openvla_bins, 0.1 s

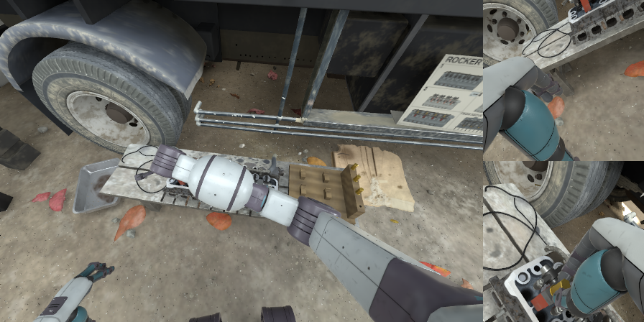R -270 42 783, 0 57 82, -32 -78 54, 2, tips 21 43 153, 24 75 155, 9 56 87. L -431 412 562, 0 57 82, 10 82 -57, 119, tips 21 13 152, 30 -130 154, 6 -130 154. Base. Head -6 55. Camera 1190, 0 -57 -82

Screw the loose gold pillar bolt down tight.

128 128 128 128 128 128 12 128 126 128 128 130 128 128 128 128 128 128 128 128 128 128 255 128 128 128 128 128 128 128 128 128 128 128 128 128 128
